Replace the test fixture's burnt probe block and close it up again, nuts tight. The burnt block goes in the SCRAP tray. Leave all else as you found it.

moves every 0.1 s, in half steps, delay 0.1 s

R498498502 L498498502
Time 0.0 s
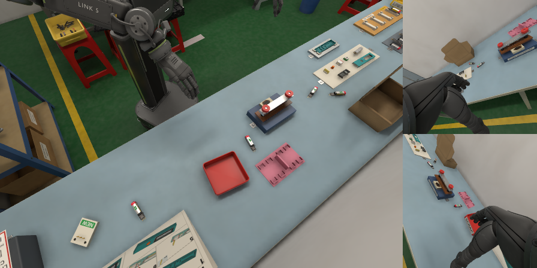C562 R485612352500600500584500445081t513490603i518589604m503590605r489590602l476588586e393546374 L566610450500600500416500554081t513510603i518411604m503410605r489410602l476412586e538565539

hold
Li501500500r500509501l500502501
Lm501500500r500536496l502520506
Li502500500m502500500r502554473l505545497
Lr502544457l506551473
Lr502520462l503532461
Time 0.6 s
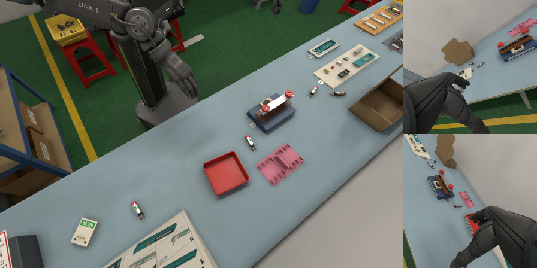C562 R485612352500600500584500445081t513490603i518589604m503590605r489590602l476588586e393546374 L566610450500600500416500554081t513510603i519411604m504410605r489447596l478435591e538565539

Ll502510471
Ll500500486
Lr500499496
Ll500499498
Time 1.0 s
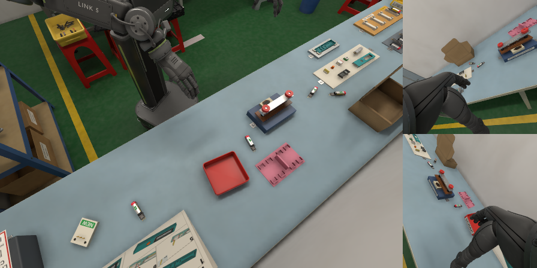C562 R485612352500600500584500445081t513490603i518589604m503590605r489590602l476588586e393546374 L566610450500600500416500554081t513511603i520411604m505410605r491467559l482468553e538565539

Ri501500500r500491501l500498501 Ll500500499
Rm501500500r500464495l502480506
Ri502500500m502500500r502446473l505455497
Rr502457456l506449473
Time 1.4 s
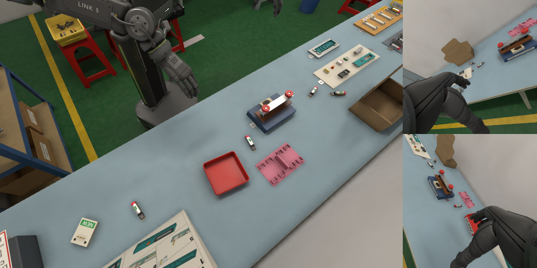C562 R485612352500600500584500445081t513490603i518589604m504590605r489576603l477582589e393546374 L566610450500600500416500554081t513511603i520411604m505410605r491466556l482467551e538565539

Rl503468461
Rl502490471
Rl500500486
Rr500501496
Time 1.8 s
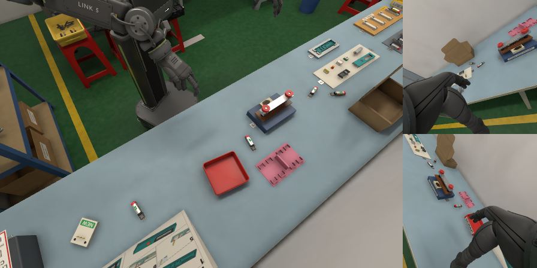C562 R485612352500600500584500445081t513489603i520589604m505590605r491533560l482532555e393546374 L566610450500600500416500554081t513511603i520411604m505410605r491466556l482468550e538565539

Rl500501497 B503501497
Rl500500499 B511502490
R500500500 B522503480
B533505471
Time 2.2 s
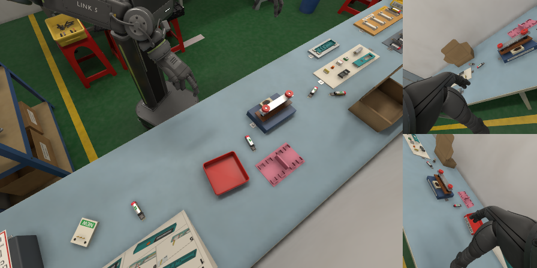C562 R484612351500600500583500444081t513489603i520589604m505590605r491534556l482533550e394546373 L567609448500600500417500556081t513511603i520411604m505410605r491466556l482468550e541565536

B542506464
B548507459
B552507455
B553507453
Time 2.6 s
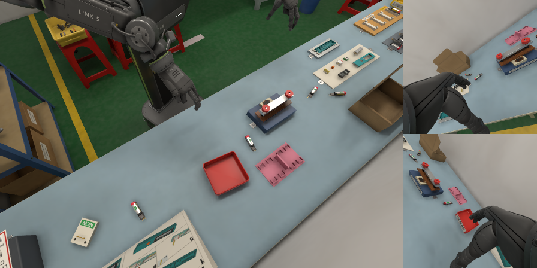C562 R486612338500600500577500436081t513489603i520589604m505590605r491534556l482532550e398546370 L579610425500600500423500564081t513511603i520411604m505410605r491466556l482468550e562565516

B552507454
B548507457
B542506463
B534505470
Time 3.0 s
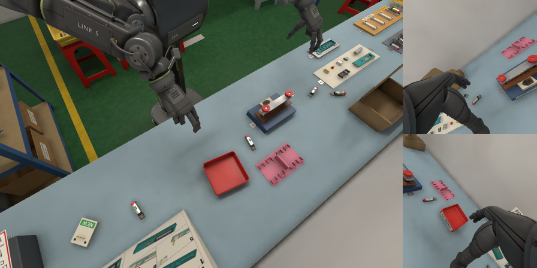C562 R486612321500600500567501426081t513489603i520589604m505590605r491534556l482532550e403546365 L590610394500600500433500574081t513511603i520411604m505410605r491466556l482468550e586565487

B524504478
B514502488
hold
hold
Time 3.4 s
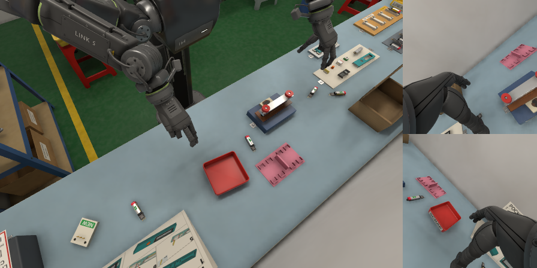C562 R485612312500600501562501421081t513489603i520589604m505590605r491534556l482532550e405546362 L594610378500600500438500579081t513511603i520411604m505410605r491466556l482468550e596565472

hold
hold
hold
hold
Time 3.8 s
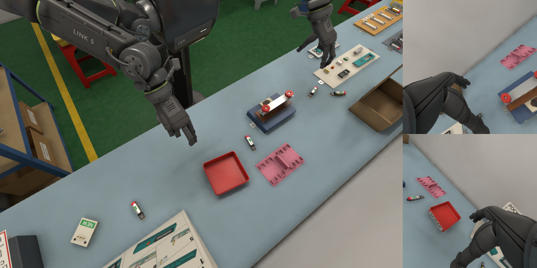C562 R485612313500600500562500421081t513489603i520589604m505590605r491534556l482532550e405546362 L593610379500600500438500579081t513511603i520411604m505410605r491466556l482468550e596565471

hold
hold
hold
hold
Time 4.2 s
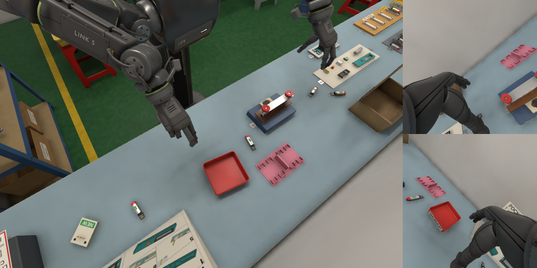C562 R485612312500600500562500421081t513489603i520589604m505590605r491534556l482532550e405546362 L593610378500600500438500579081t513511603i520411604m505410605r491466556l482468550e596565471

hold
hold
R492498500500502498500
R482496494503508493500
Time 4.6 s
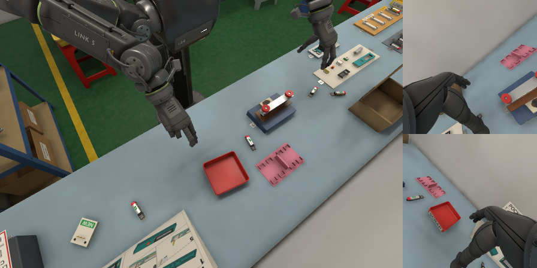C562 R485612312500600500562500421081t513489603i520589604m505590605r491534556l482532550e405546362 L594610378500600500438500579081t513511603i520411604m505410605r491466556l482468550e596565471

R468494485504514489500
R454496477506522482500
R443500472509528476500e438554507
R438508471514532470500e428574506
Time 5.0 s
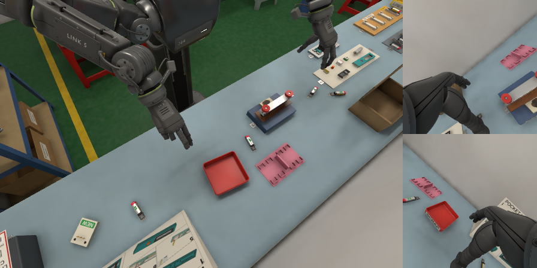C562 R481612310505600502556499417081t513489603i520589604m505590605r491534556l482532550e401549363 L594610378500600500438500579081t513511603i520411604m505410605r491466556l482468550e596565471

R441520472519532463500e425592502
R450534476524532460500e430610497
R472548484529530457500e440626489
R503560495535524453500e461644474
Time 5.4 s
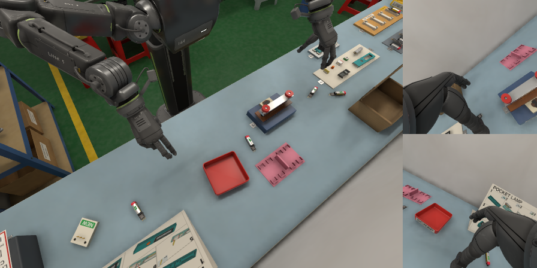C562 R472614305526596509540498409081t513489603i520589604m505590605r491534556l482532550e388563364 L593610378500600500438500579081t513511603i520411604m505410605r491466556l482468550e596565471

R543568509539514455500e481656461
R587568524542504456500e514656442
R632562543542492460500e549652426 Le500500500
R670548565540482467500e583636414
